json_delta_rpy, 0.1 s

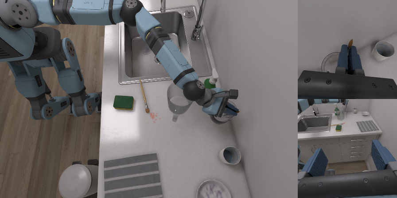R 418 -65 399, 8 97 -21, 99 -5 16, 94. L 500 1041 170, 39 82 -43, 84 -50 -19, 5. Camera 679 764 783, -39 -4 -92, 7 99 -8

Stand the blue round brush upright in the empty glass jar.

{"right": {"position": {"x": 0.0, "y": -0.1, "z": 0.0}}, "left": {"position": {"x": 0.1, "y": 0.3, "z": -3.8}, "grip": 0.00}}
